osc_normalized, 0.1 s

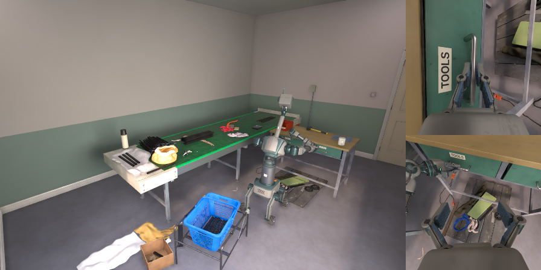R 634 -45 222, 77 17 -62, 22 -97 0, 96. L 894 111 40, 66 -57 -49, -56 7 -83, 11. Base. Camera -2304 -892 1236, 72 61 -33, 64 -76 -1

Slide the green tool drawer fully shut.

[0.000, 0.000, 0.000, 0.000, 0.000, 0.000, -1.00, -0.008, 0.001, 0.000, -0.009, -0.002, -0.005, 0.29, 0.000, 0.000, 0.000]
